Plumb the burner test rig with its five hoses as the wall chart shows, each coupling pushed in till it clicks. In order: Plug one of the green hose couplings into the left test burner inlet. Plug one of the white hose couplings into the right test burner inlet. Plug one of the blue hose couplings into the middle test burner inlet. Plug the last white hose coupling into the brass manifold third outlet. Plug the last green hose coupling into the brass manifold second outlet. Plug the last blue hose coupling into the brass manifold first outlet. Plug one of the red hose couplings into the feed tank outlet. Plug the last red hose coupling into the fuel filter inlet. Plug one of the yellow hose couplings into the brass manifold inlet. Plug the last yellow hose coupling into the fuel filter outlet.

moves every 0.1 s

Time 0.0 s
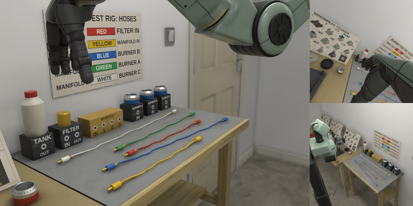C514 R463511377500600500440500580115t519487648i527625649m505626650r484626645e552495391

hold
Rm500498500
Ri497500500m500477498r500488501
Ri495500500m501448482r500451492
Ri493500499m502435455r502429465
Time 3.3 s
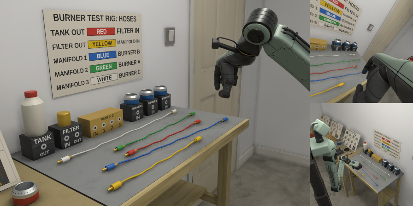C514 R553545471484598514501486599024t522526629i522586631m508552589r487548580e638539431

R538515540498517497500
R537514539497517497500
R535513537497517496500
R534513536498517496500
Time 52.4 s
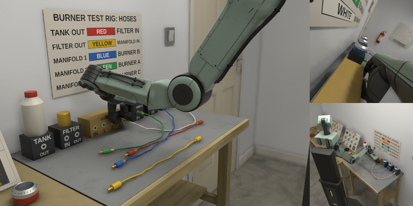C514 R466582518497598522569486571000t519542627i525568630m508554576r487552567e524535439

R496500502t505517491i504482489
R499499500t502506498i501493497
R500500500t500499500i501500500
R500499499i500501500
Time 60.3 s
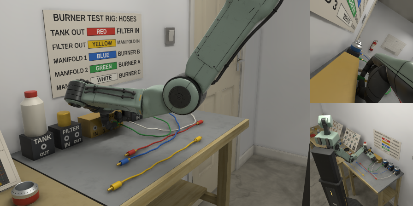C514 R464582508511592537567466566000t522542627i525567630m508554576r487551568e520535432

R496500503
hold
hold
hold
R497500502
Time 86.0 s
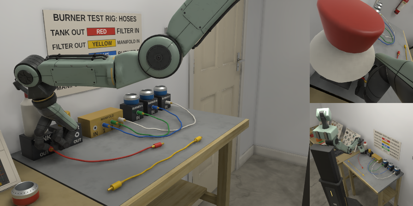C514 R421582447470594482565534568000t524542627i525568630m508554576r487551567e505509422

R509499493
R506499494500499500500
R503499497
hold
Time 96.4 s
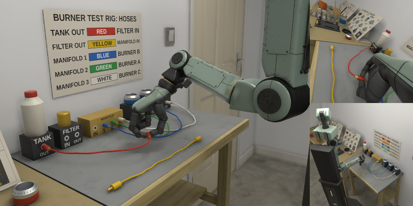C514 R493577458501599485402499481000t520542627i525567630m508553577r487551568e572533410

R493507489499472500500
R494510489499473500500
R494514489499475500500
R495516491499480500500
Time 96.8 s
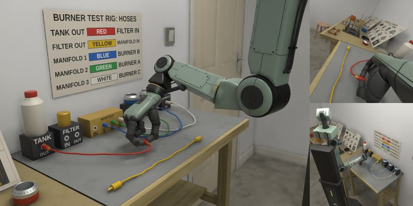C514 R491582453508599486418499443000t520542627i525567630m508554576r487551567e565533419

R496518493499486500500
R498515496500492500500
R500510499
R501506500
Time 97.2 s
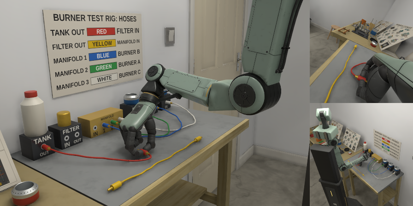C514 R490588452510599487426499432000t520542627i525567630m508554576r487551567e562533421

R501504499
hold
Rt507523487r500501500
hold
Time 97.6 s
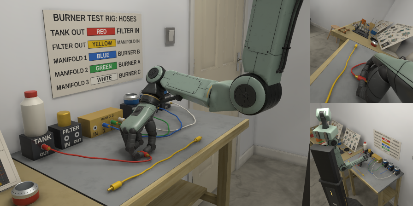C514 R490589451510599487426498432000t520542627i525567630m508554576r487551567e562533421

hold
Rt504513494i502487493
Rt500501499i500498499r500499500
Rt499500500i500501500
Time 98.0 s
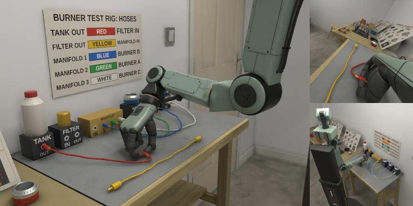C514 R490589451510599487426498433001t521541628i525568631m508554576r487552567e562533421

Rt499500500
Rt499500499
Rt500499499i500500499
Rt500496500i500503499
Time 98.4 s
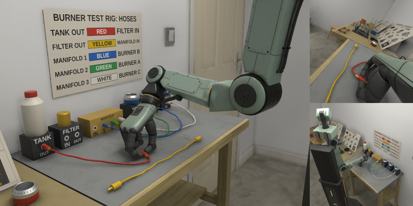C514 R490589451510599487426498433004t520539627i525570631m508554576r487551567e562533421

Rt501491502i499510499m500499506r500498505
Rt502489501i498512499m500498509r500499506
Rt502493501i498509500m500498509r500500508
Rt501500500i499502501m499500507r500499507
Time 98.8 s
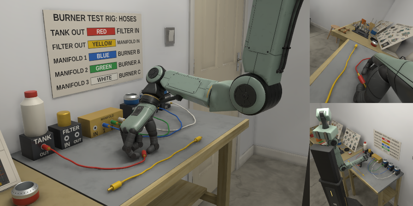C514 R490589451510599487426498433019t522528629i523581630m508552584r487550573e562533421

Rt500504500m499500505r500499506
hold
Rm500500502
hold
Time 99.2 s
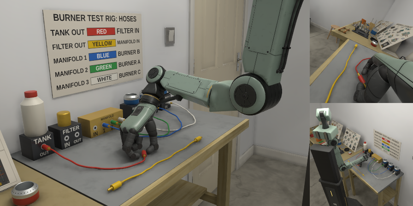C514 R490589451510599487426498433015t522532629i523581631m507552589r487549579e562533421

hold
hold
hold
R500498500
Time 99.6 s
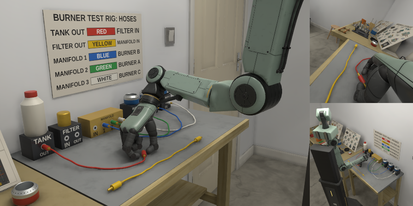C514 R490589451510599487426498433015t522532629i523581631m508552589r487549579e562533421

R500492500
R498486503
R494483507
R491484509
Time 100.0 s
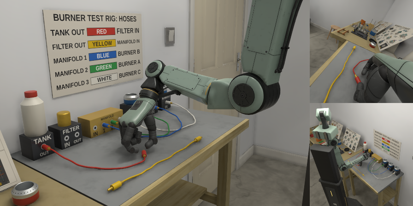C514 R489584453510599487426499433015t522532629i523580631m508552589r487549579e561533422

R491490509
R494495506
R498498502
hold
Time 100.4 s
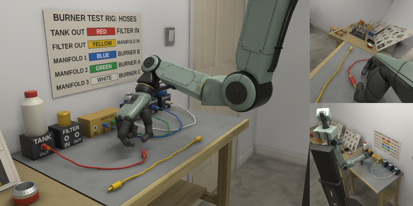C514 R486581456510599487426499433015t522532629i523580631m508552589r487549579e558532425

R500500500
hold
R500498500e500496500
R500493500e500491500
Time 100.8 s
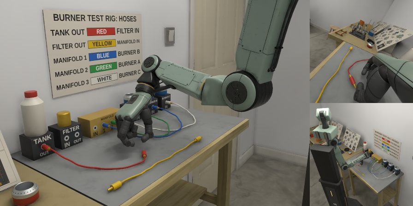C514 R486581456510599487426498432015t522532629i523580631m508552589r487549579e558531425

R500487500e500486500
R500486500e500486500
R500491500e500491500
hold
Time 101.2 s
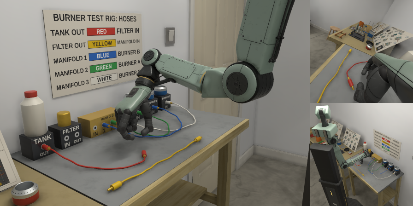C514 R486576456510599487426498433015t522532629i523580631m508552589r487549579e558526425

hold
hold
hold
R500500500502502500500t500497500i499502500
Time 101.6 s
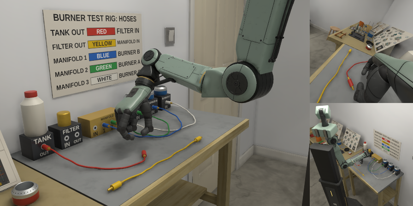C514 R486576456510599487426499433015t522532629i523580631m508552589r487549579e558526425

R501500499505506499500t500496500i499504500
R502500498505514497500
R503500498504522496500
R503501498503526495500
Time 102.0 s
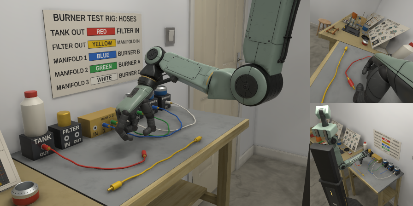C514 R487576455512599491414506449020t522529629i522584631m508552589r487549579e564527419

R503501497503527494500
R503501497502527494500
R503501498501527494500
R503501498502526494500
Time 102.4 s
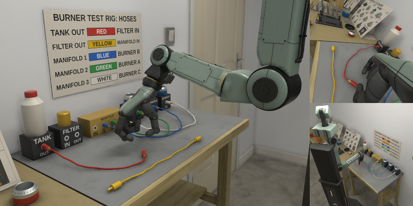C514 R488576454517598488402516489021t522529629i522584631m508552589r487549579e571528412

R503501498502525494500
R503501497500525494500
R504501497499526495500
R504501497499528496500
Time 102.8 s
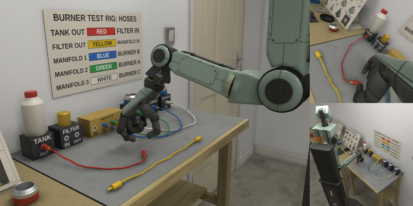C514 R490576453520596481407525528021t522529629i522584631m508552589r487549579e575528409

R503500497498528497500
R503501497498528498500
R503501497498528499500
R504501497498527499500
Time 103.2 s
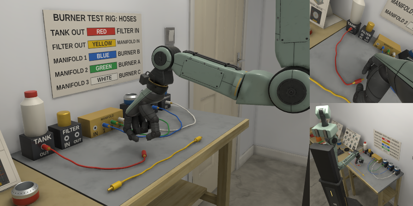C514 R491577451512595470429529564021t522529629i522584631m508552589r487549579e580527406

R503500497499527499500
R503501496499528500500
R503501496499528501500
R503501497500528501500
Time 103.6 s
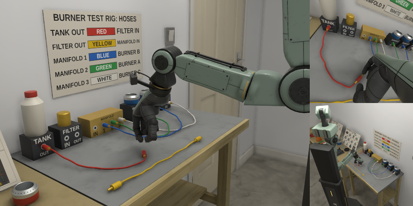C514 R492577450498594466461531587021t522529629i522584631m508552589r487549579e584526405

R503501496501528501500
R503501496501528501500
R503501496502528501500
R502501496503528501500
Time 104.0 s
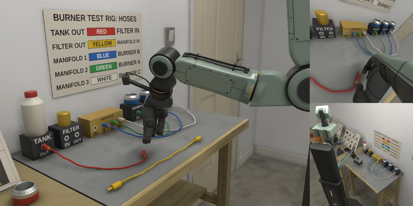C514 R493577448483595473501528596021t522529629i522584631m508552589r487549579e587526406

R502501496504527501500
R502501496504527501500
R502502496503527500500
R501503497503527499500
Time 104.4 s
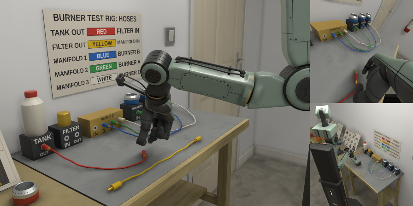C514 R493578447472595488541523589021t522529629i522584631m508552589r487549579e585527410

R501504497504527498500
R501506497504525497500
R501507497503521496500
R500507498504513496500
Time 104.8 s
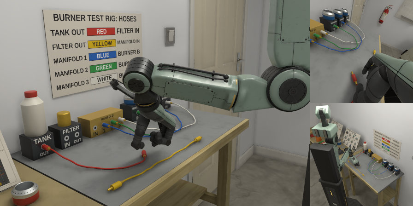C514 R494580447474597505571516568021t522529629i522584631m508552589r487549579e575528412

R500506499505505497500
hold
hold
R500500500500500500500
